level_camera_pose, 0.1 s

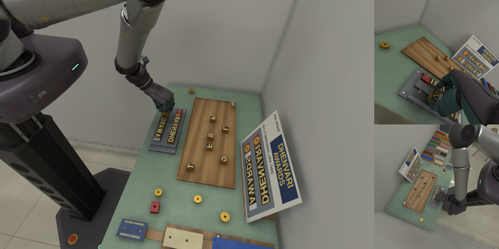R -85 542 585, 1 100 0, 98 -1 -17, 11, tips 15 28 124, 15 64 125, 7 45 65, -10 42 58, -21 41 52. Base. Camera 610, 1 73 68, 100 -1 0
R479635396501600500598499483011t500500500i500500500m500500500r500500500l500500500 B500500500

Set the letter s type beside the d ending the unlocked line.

R479636396501600500598499483000t501507498i501493498l501499501
